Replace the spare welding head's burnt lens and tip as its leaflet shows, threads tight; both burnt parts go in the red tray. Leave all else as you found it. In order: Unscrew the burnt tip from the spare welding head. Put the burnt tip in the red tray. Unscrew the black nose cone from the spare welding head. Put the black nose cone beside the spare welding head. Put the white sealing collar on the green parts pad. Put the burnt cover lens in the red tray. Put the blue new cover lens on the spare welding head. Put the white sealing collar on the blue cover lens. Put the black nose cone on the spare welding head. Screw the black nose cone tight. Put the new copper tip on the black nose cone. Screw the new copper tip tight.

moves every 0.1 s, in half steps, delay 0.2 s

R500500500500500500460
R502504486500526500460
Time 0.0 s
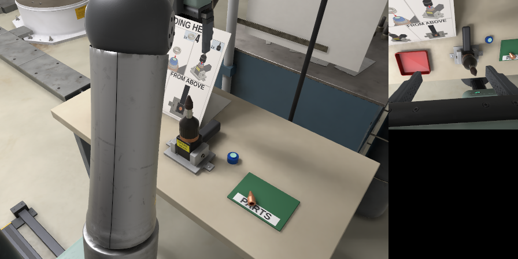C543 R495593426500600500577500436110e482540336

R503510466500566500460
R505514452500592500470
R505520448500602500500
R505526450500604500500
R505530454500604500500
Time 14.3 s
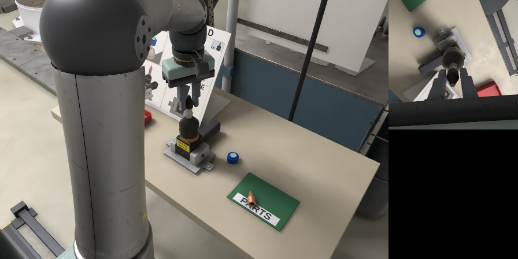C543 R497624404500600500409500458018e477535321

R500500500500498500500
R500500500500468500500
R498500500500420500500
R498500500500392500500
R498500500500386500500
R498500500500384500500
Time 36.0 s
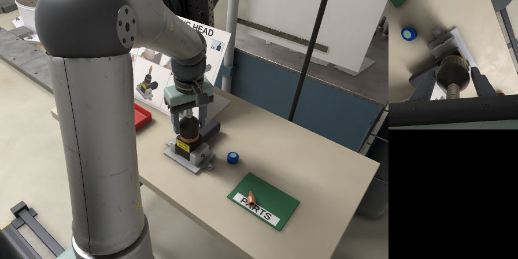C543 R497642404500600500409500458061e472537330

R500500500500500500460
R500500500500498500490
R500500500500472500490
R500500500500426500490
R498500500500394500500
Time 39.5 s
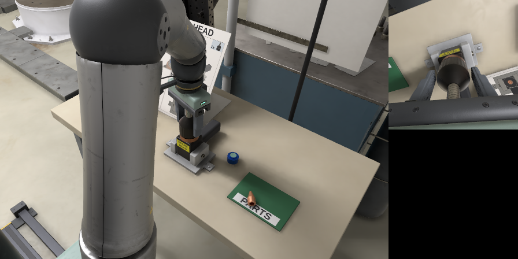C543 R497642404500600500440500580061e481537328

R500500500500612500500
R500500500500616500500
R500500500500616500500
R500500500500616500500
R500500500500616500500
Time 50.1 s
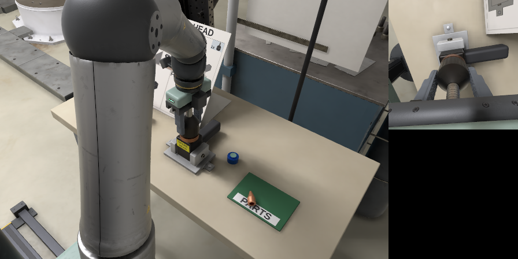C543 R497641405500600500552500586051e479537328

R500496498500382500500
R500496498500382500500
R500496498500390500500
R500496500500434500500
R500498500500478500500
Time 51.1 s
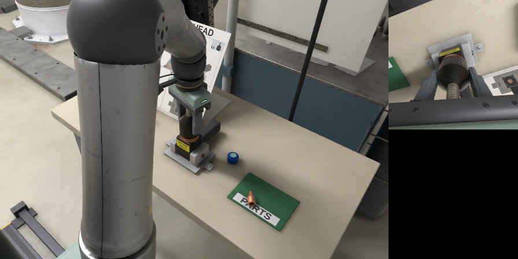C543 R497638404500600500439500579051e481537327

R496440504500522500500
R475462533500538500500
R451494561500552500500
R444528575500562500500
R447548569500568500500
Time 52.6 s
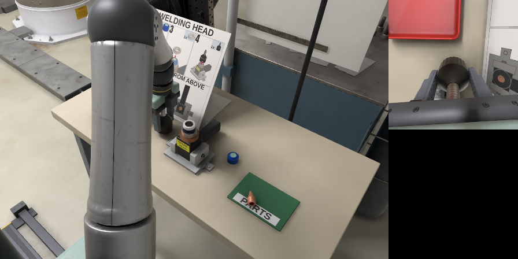C543 R477665431500600500557500582051e475552358

hold
hold
R500502500500500500512
hold
hold
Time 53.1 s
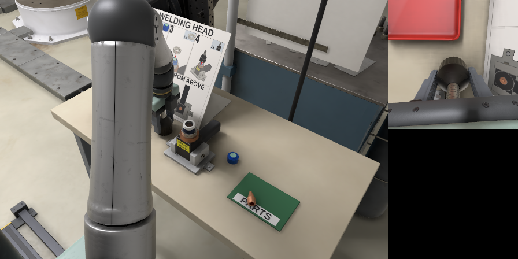C543 R477665431500600500557500582051e475552359

hold
R500488500
R500468500
R500442500
R502420500
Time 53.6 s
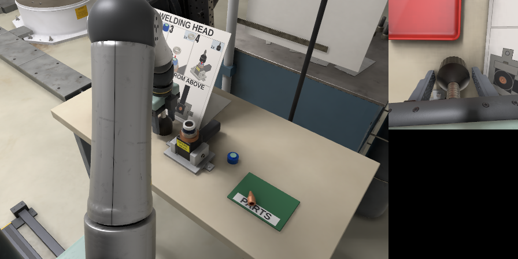C543 R477660431500600500557500582063e475551357

R502412500500502500500
R500414500500508500500
R510424486500528500500
R527436463500556500500
R543454443498578500500
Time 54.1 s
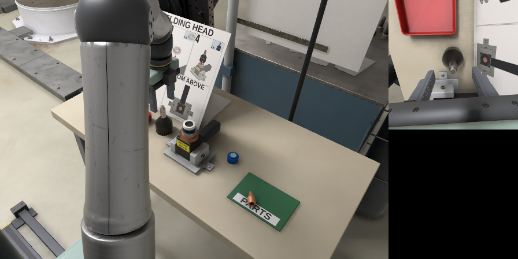C543 R479637429500600501570499572063e475544347

R553470431498586502500
R558484425500586500500
R558494425500586500500
R549510437500576500500
R535524457498558500500
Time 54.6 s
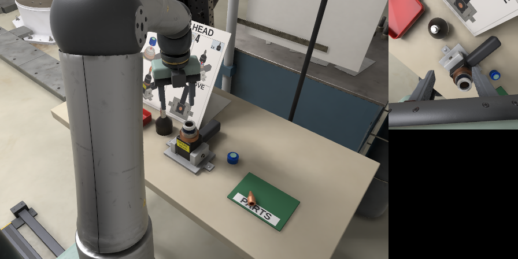C543 R494632409500600501600500498063e475537329

R518532478498534500500
R506536492
R500528498500502500500
R500514500
hold
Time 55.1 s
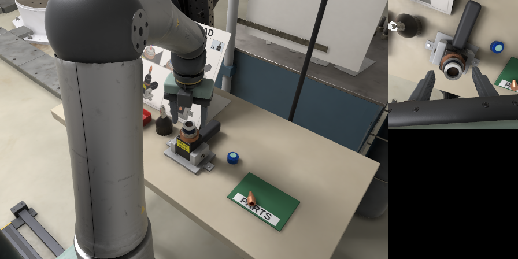C543 R497639404500600500597500476063e476537328

hold
hold
R500500500500500500460
R500500500500500500460
R500500500500500500460
R500500500500500500467
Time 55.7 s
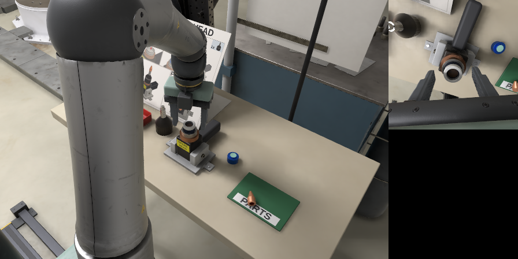C543 R497640404500600500597500476033e476537328

hold
hold
R500490500
R500472500
R510464486
R527474463
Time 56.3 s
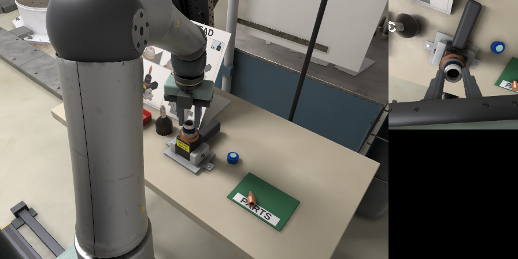C543 R497636404500600500597500477031e476536327

R545494441
R556518427
R556540425
R553560433
R543576445
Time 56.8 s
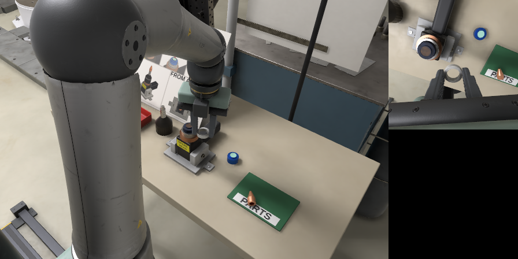C543 R509638388499600500597501476031e477534317

R533588457
R521590472
R510584486e511516560
R502566496
R500544500
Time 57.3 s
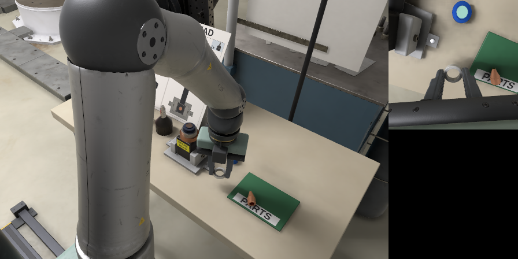C543 R517661378499600500597501476031e481537327

R500524500
hold
hold
R500500500500500500516
hold
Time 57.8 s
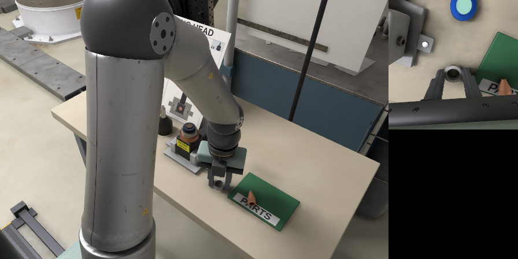C543 R517668378500600500597500476031e483539333

hold
hold
R500496500
R500480500
R500458502
R496430506
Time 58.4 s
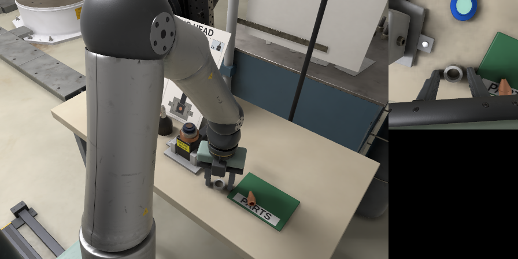C543 R517666378500600500597500476047e482538331

R488410514
R477406529
R467412545
R455426559
R447442569
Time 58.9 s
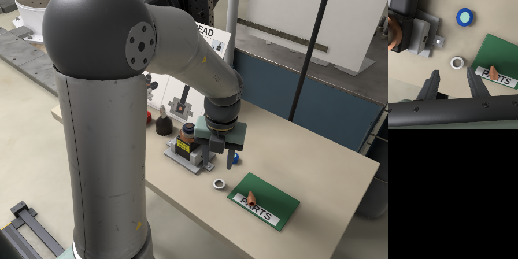C543 R513645383500600500597500476047e477534317

R442462575
R444484573
R459512555
R477532531
R490540512
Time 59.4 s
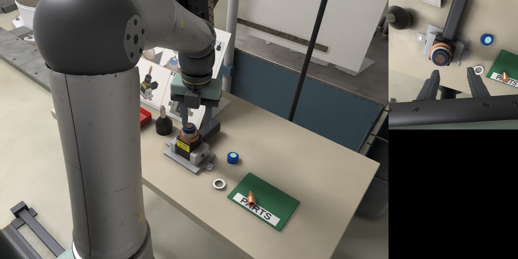C543 R499634402500600500597500476047e475536325

R498538504
R500524500
hold
hold
hold
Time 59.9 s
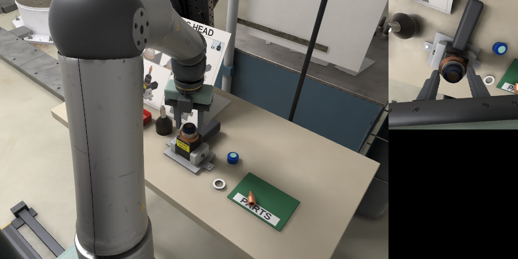C543 R497643404500600500597500476047e476537330

R500500500500500500460
R500500500500500500460
R500500500500500500465
hold
R500490500
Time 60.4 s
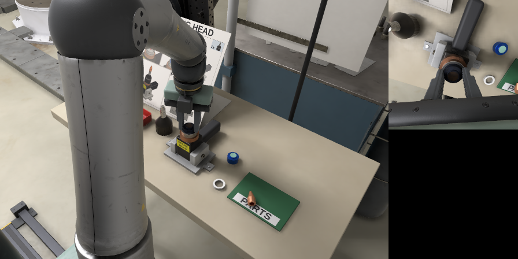C543 R497643404500600500597500476030e476537330

R500474500
R494466504
R480468514
R459480529
R437496543
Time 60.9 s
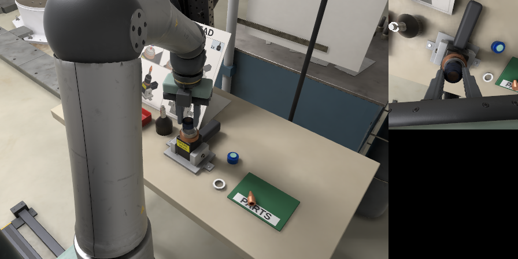C543 R495636406500600500597500476030e475537328

R421508552
R417516556
R417520556
R417524556
R419528554e465526553
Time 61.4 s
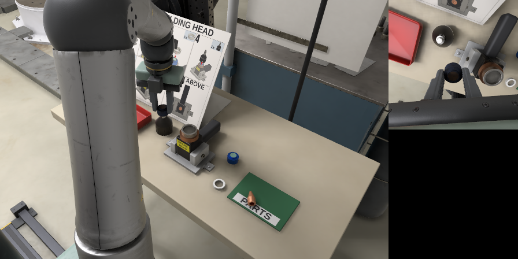C543 R475638420500600499597500476030e470540339

R421532554
R423536552
R429540548
R443540537
R462538523
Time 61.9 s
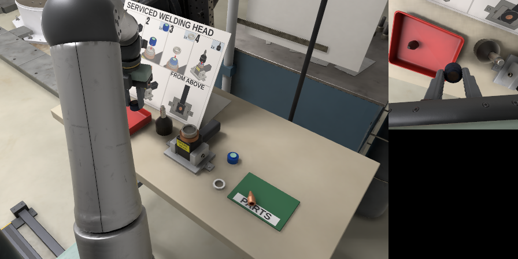C543 R453648435500600499597500476030e461549354

R482526512
R494512504
hold
hold
hold
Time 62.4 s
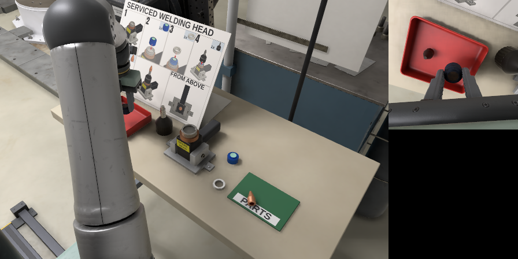C543 R448654438500600500597500476030e459553359

R500518500
R500538500
R500544500
R502538500
R500528500
R500520500
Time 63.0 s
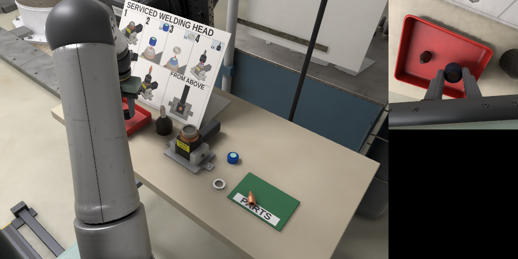C543 R448662438500600500597500476030e458556362

R500512498
hold
R500500500
hold
R500500500500500500517
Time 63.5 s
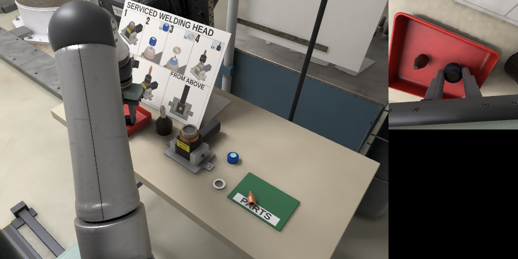C543 R448665438500600500597500476030e458557363

hold
hold
hold
R500496500
R500480500
R502460500
